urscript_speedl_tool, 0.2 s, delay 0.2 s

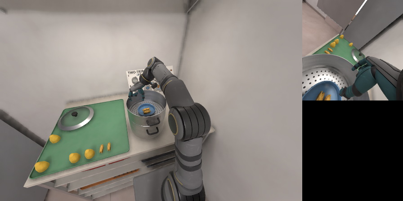R -83 373 449, 1 100 -3, -100 1 -5, 38, tips 13 5 104, 13 74 105, 6 36 62. Base. Camera 618, 0 65 76, 100 0 0

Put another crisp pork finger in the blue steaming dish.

speedl(in_tool([0.085, 0.106, 0.004, -0.02, 0.07, 0.72]), a=5)
rq_move(135)
set_thumb([0.000, 0.000, 0.000])
set_index([0.000, 0.000, 0.000])
set_middle([0.000, 0.000, 0.000])
set_base([0.000, 0.000, 0.00])
